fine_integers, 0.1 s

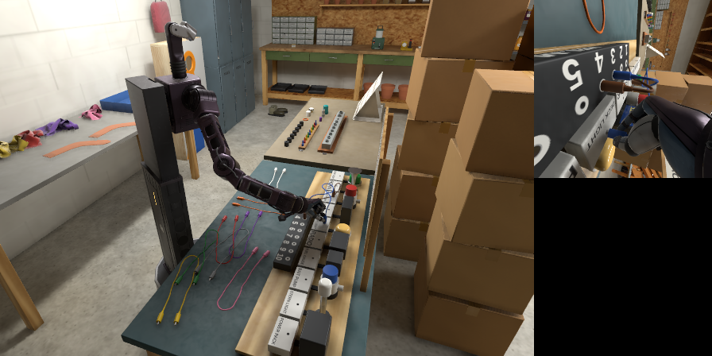R 281 -679 66, 45 -61 -65, 83 56 4, 1, tips 11 31 104, 13 51 106, 6 38 53, -8 36 47, -19 35 43. Base. Camera -484 -1382 838, 50 71 -50, 81 -59 -2
28064,-67933,6629,11098,20414,-4531,85,1088,3080,10398,1300,5052,10560,581,3796,5252,-821,3630,4737,-1871,3529,4264,0,0,0

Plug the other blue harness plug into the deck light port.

27781,-68097,5600,11129,20493,-4541,0,1625,5478,9323,1812,2420,9349,566,3750,5296,-826,3644,4741,-1790,3511,4293,9,-8,1
